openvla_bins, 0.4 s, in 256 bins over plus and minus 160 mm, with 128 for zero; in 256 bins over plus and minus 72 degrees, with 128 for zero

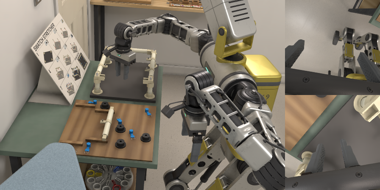R -91 -89 1641, -6 83 55, -79 -37 48, 33. L 139 145 1095, -5 85 53, -11 -53 84, 110. Base. Camera 920, 5 -85 -53

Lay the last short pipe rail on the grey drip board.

111 184 63 129 97 107 76 128 128 128 128 128 128 255 128 128 128
